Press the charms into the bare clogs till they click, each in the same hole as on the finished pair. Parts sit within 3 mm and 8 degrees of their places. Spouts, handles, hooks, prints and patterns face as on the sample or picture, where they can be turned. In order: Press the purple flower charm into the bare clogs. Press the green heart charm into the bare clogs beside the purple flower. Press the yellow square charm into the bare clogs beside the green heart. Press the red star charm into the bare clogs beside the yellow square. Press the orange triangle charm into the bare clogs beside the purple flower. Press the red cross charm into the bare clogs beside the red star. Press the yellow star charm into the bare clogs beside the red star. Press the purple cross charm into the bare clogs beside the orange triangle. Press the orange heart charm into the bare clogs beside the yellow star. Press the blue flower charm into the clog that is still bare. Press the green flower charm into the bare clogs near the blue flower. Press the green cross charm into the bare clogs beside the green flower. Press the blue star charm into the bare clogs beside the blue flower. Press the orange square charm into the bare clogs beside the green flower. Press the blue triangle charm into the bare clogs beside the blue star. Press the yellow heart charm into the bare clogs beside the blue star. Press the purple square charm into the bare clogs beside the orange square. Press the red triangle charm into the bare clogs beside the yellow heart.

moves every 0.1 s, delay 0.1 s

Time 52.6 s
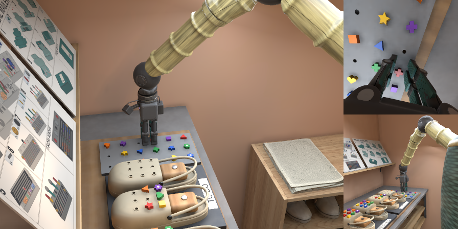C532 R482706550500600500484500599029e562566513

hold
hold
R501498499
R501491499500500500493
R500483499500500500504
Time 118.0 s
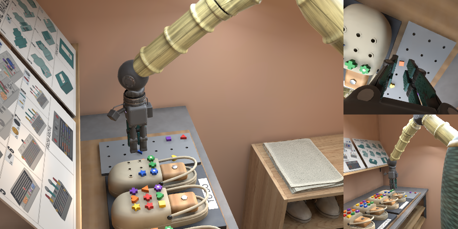C532 R475692518501600500470501595025e564557496

R501519500501492501500
R500509499501496500500
R500503499500499500500
hold
hold
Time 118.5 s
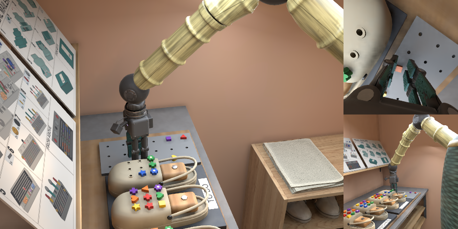C532 R475701519500600500458500591025e560561499

hold
R500499499
hold
R501498499
hold
R500499499
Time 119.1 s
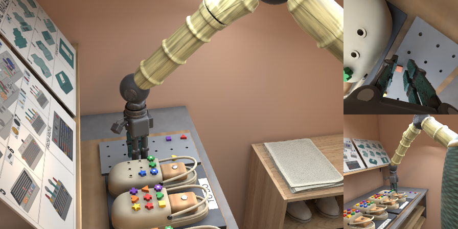C532 R475701519500600500459500591025e561561499

hold
hold
R500507500
R500513500
R500514500
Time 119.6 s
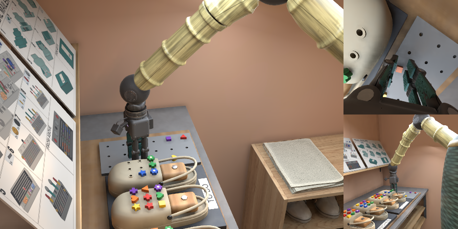C532 R475703519500600500459500591025e560562499

R500509500
hold
hold
R500499499500500500486
hold
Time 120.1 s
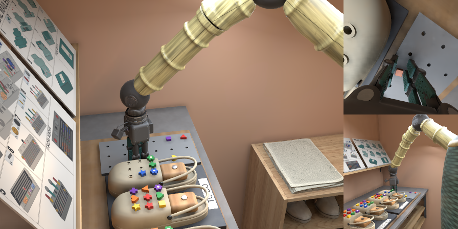C532 R475706519500600500459500591024e559564500

R500500500
hold
R500499500
R500492500500500500494
R500483500
R501477499500502500500
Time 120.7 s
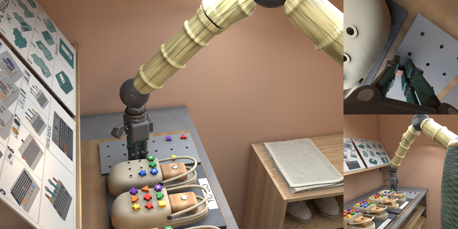C532 R475704519500600500459500591016e559563500

R501473498500504500500
R500465497500506500500
R500459493500507500500
R500460482500508500500
R499468470500508499500
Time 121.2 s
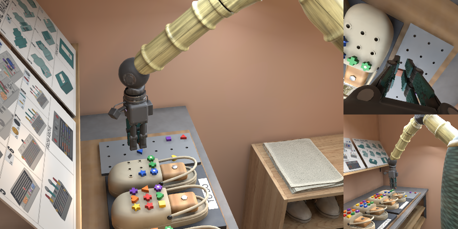C532 R475686517500600500468500595016e566554496

R499485464500508499500
R499500465500507500500
R499507473500506500500
R500507482500504500500
R500504490
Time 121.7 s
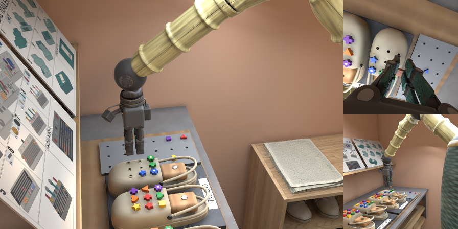C532 R474682501500600500480500598016e567550482

hold
hold
hold
hold
hold
R500505499
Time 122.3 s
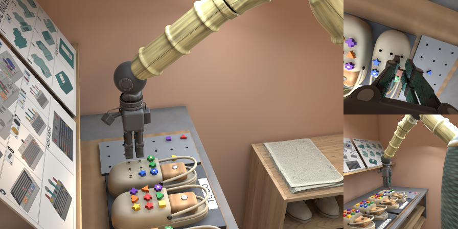C532 R474682499500600500481500598016e567550481

R500510499500501500500
R500512499
R500509500500500500510
R501505500500500500507
hold
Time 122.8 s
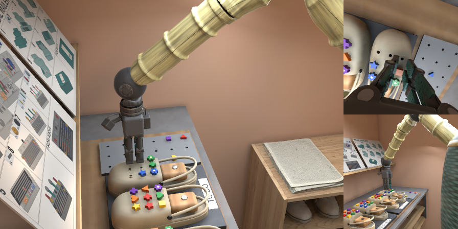C532 R474687499500600500481500598026e565552481

hold
R500498499
R500494500
R500491500
R500493500
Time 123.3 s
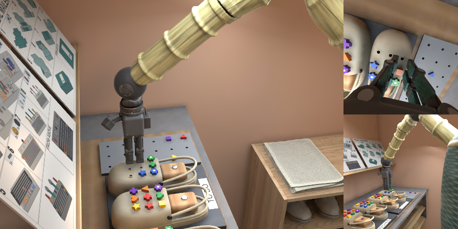C532 R474686499500600500482500598023e565552481

hold
hold
R500499500500500500477
hold
hold
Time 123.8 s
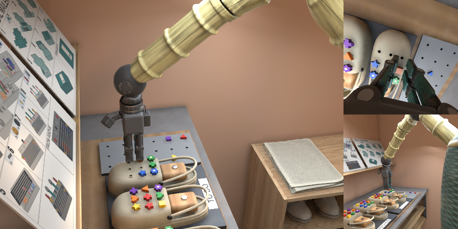C532 R474684499500600500482500598013e566551481

R500500499
R500501499
R500504500
R500507500
R500509500
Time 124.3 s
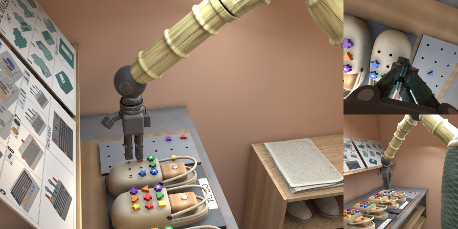C532 R474685499500600500482500598000e566551481

R501511500
R501513500
R501517500
R501517500
hold
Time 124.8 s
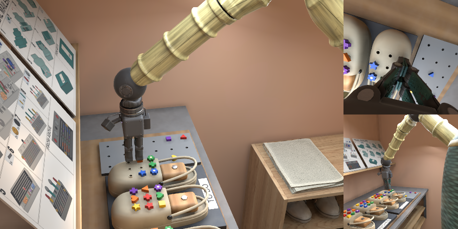C532 R474687499500600500482500598000e564553481

hold
R501504500
R501493502499499500521
R500490512500497500500
R499490523500495501500e503497514
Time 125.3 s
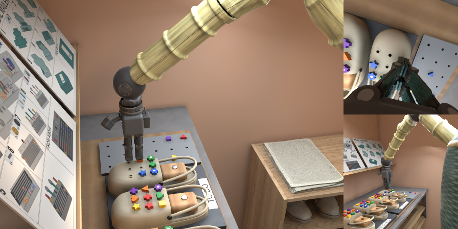C532 R474685500501600500480500598004e565552482

R499493536500493501500
R498499544500491500500
R498515545500491500500
R498530541500491500500
R498535532500491500500
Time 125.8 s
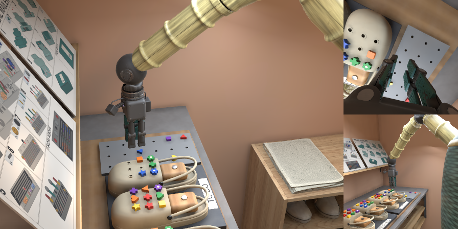C532 R473687520500600500466500594027e565554495

R498531526500491500500
R500522519501493501500
R500515512501495501500
R500507505
hold
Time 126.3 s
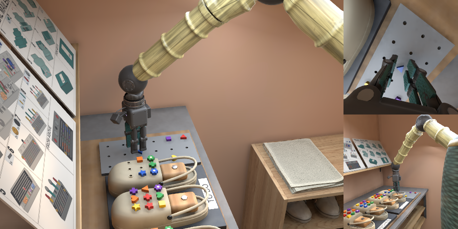C532 R473701532500600500454500589027e561564508

hold
hold
R501507499
R501513499500499500500
R501513499
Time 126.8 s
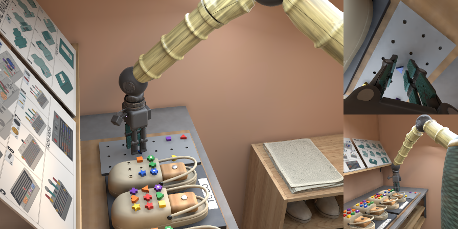C532 R473703532500600500454500589027e560565508

R500508500
hold
hold
R500500499500500500486
hold
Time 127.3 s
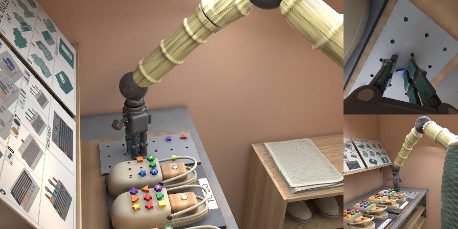C532 R473706532500600500454500589027e559567509

hold
hold
R500498499
R500491499500500500493
R501483499500500500504
R501477495500498500500
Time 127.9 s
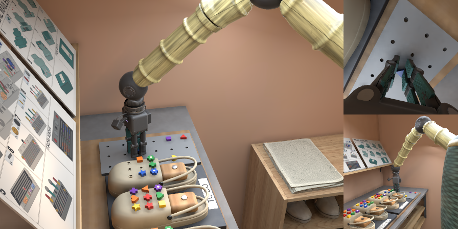C532 R473704532500600500454500589018e559567508

R502473489500497500500
R502466481500495500500
R502460474500494500500
R504461466500494499500
R505468458500494499500
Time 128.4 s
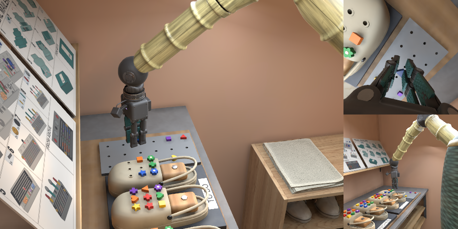C532 R474688524499600500448500585018e566556504

R505482450500494499500
R505495446500494500500
R505504451500494500500
R505506458499495500500e499497477
R504505469499496500500e499499483
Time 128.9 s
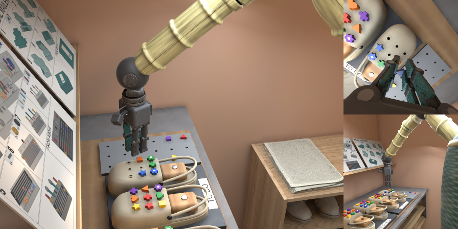C532 R476680499500600501438499579018e570548490

R502503479500497500500e499500491
R501502490500498500500e499500497
R501501497
hold
hold
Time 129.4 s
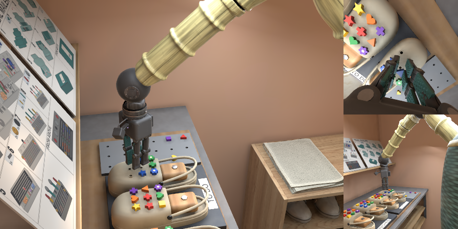C532 R477682489500600500435500576018e570548485

hold
hold
R500500501
hold
R500500500
hold
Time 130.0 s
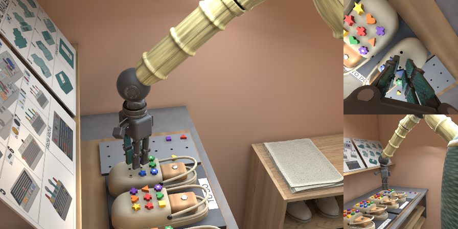C532 R477682489500600500435500576018e570548485

hold
R501505500
R501509500
R500510500
R500506499500500500510
R500503499500500500507
hold
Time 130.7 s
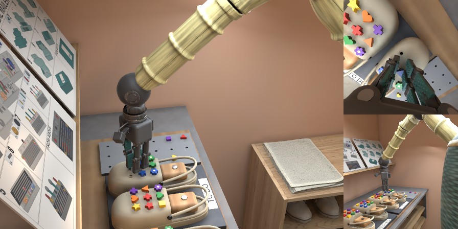C532 R477686489500600500435500576018e568549485

hold
hold
R501497500
R501494500500500500475
R500495500
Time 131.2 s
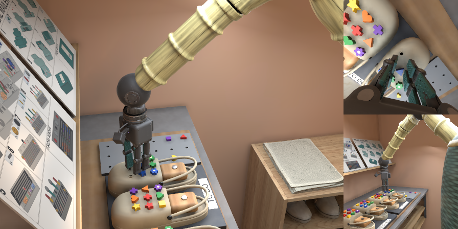C532 R477686489500600500435500576025e568549485

hold
hold
hold
R499503500
R498507501
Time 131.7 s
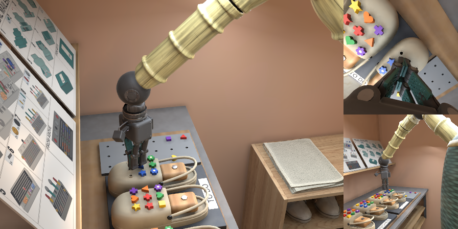C532 R477685489500600500435500576000e569549485

R498510501
R500511500
R500513500
R500516500
R500517500
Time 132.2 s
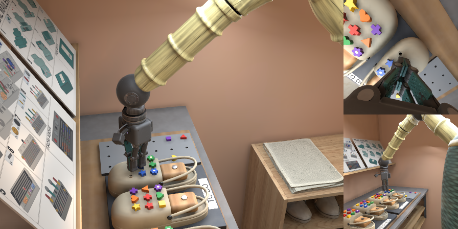C532 R477687489500600501435500576000e567550485

hold
hold
R500504500
R502493502498500500521
R508486511499499500500
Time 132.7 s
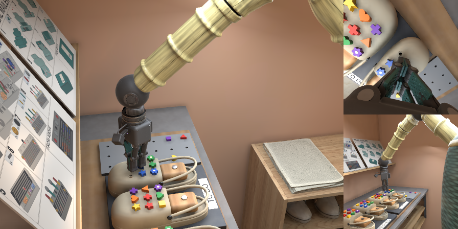C532 R477687489501600501435500576000e567551485

R517482522500497501500
R525484533500496501500
R529487542500496500500
R531493546500496500500
R532499545500496500500
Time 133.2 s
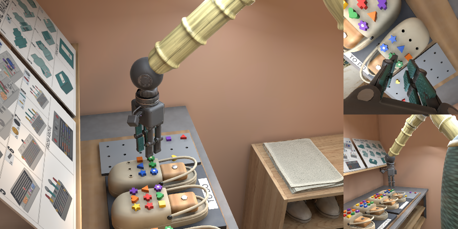C532 R486680503500600500431500572027e577543496

R530511541500496499500
R525524535500496499500
R515539522500496499500
R507545510501496500500
R502538502501497500500
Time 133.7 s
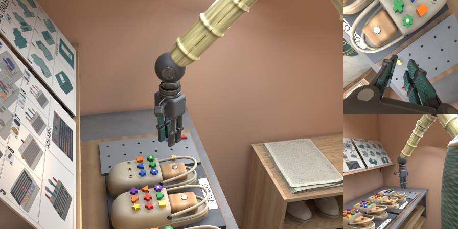C532 R500689523500600499425501567027e583544512

R500525499
R501513499500499500500
hold
hold
R500499499
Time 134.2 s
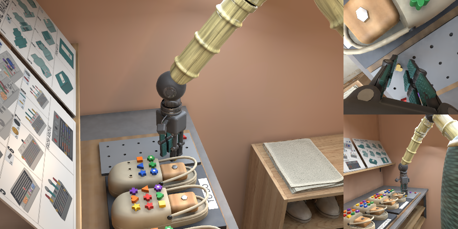C532 R501701523500600500423501564027e577550514

hold
hold
R500506500
R500513499
R500513499
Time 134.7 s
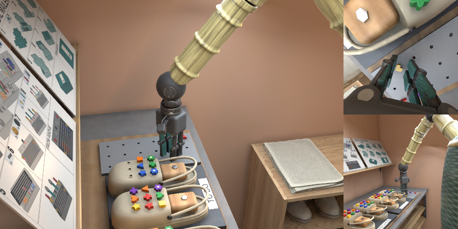C532 R501702523500600500423501564027e576551514

R499508500
R500503500
hold
hold
R500500500500500500487
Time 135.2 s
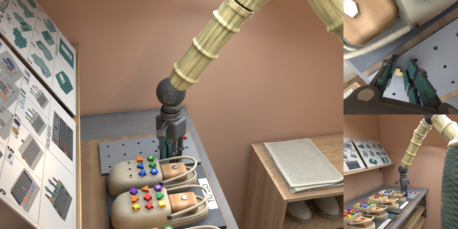C532 R501706523500600500423501564027e574553514

hold
hold
hold
R500498499
R500491499500500500493e503494494
R500482499500500500504e508489493
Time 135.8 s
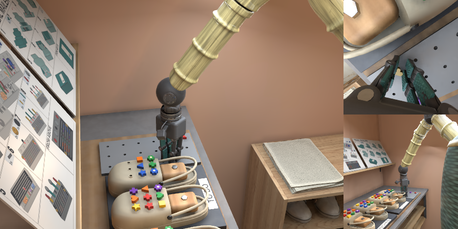C532 R501706523500600500423501564018e574553514

R500473499e514485496
R500465499e519482497
R499455497500499500500e523478495
R495450492e523478492
R485458478501498500500
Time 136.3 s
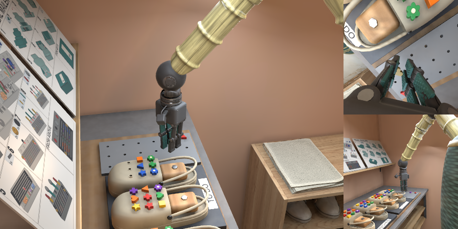C532 R501690523500600499423500564018e582545511

R475472465
R469488457500499499500
R467497454499499500500
R467502453
R468503454500498501500
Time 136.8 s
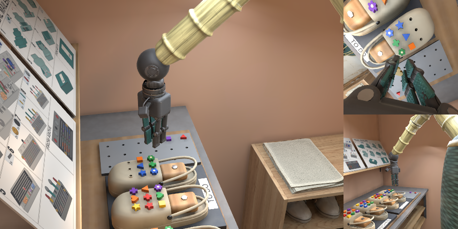C532 R488677505501600500421500562018e579542499

R469508456
R471511459500499500500
R478512468499499500500
R486510479
R494505490
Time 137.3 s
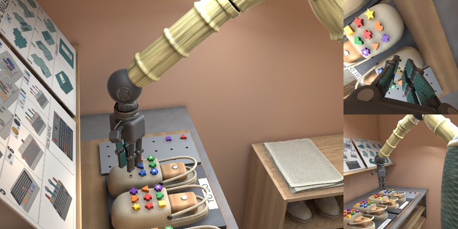C532 R472681483501600501420501560018e567550486

hold
hold
hold
hold
hold
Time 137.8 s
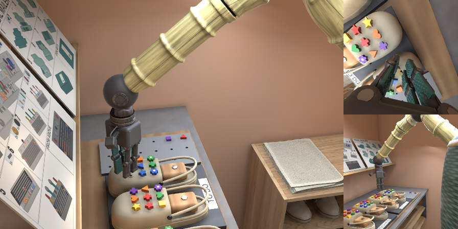C532 R470683480500600500420500560018e566552485

R500504500500499500500
R499509500
R499512500
R500510500500500500510
R501505500500500500507
hold
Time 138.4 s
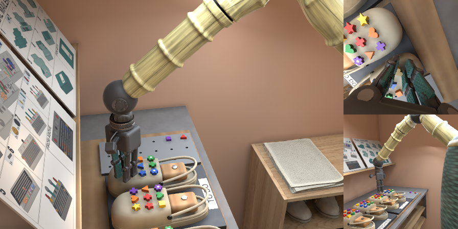C532 R470687481501600500419501559019e564554485

hold
R500498499
R500494499
R500490500
R500492500
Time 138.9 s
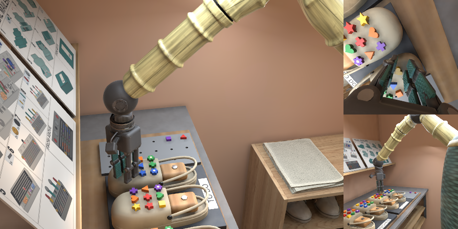C532 R470686480501600500419501559025e564554485

hold
hold
R500501500500500500475
hold
hold
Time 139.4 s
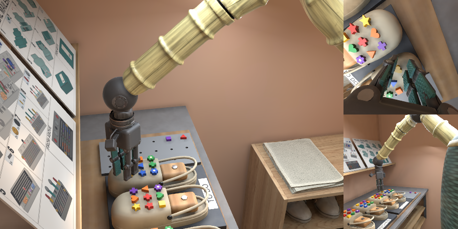C532 R470685481500600500419501559025e565553486

hold
hold
R501503498
R502507498
R502510498
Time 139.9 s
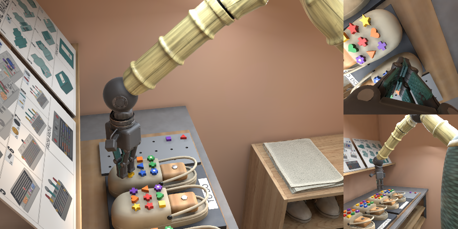C532 R470685480500600500419501559000e564553485

R501510499
R500514499
R500517500500500500500
R501517500
hold
